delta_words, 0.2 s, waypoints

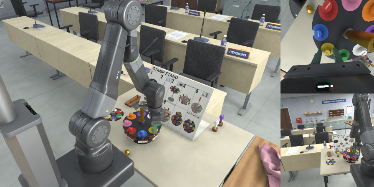R 56 741 800, 0 100 0, -11 0 99, 38. Base. Camera 850, -1 55 83, 100 2 0

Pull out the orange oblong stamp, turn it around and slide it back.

R up 17 away 2 open 4 B500500500
